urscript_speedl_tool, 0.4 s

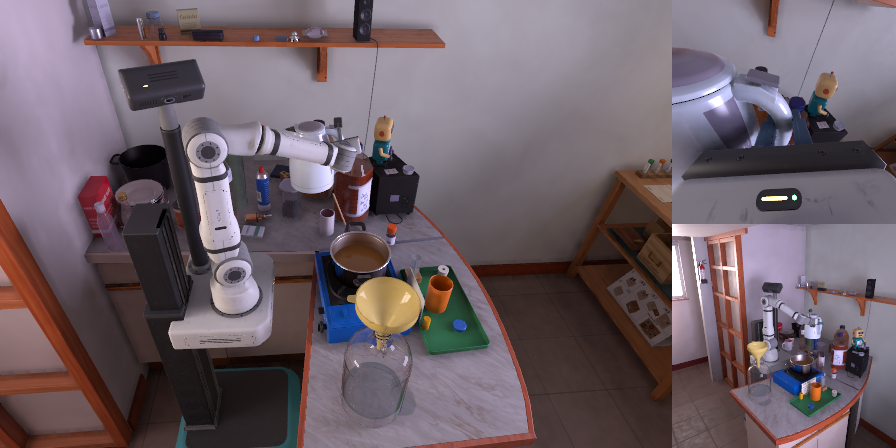R 46 688 1254, 3 32 95, 96 -26 6, 21. Base. Camera 2037, 2 63 77, 100 -4 0

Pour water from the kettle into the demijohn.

speedl(in_tool([0.070, -0.095, 0.217, 0.32, 0.08, -0.13]), a=5)
rq_move(255)
set_base([0.000, 0.000, 0.000])
